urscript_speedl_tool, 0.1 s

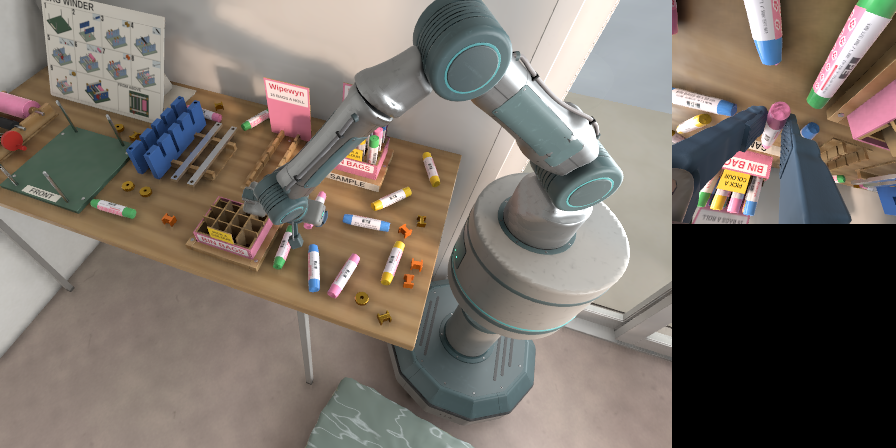R -53 773 593, 14 86 49, -96 0 27, 22. Base. Camera 827, 2 80 59, 100 -2 0

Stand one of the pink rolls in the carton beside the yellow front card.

speedl(in_tool([0.005, 0.131, -0.155, 0.00, 0.99, 0.06]), a=5)
rq_move(198)
set_base([0.000, 0.000, 0.00])
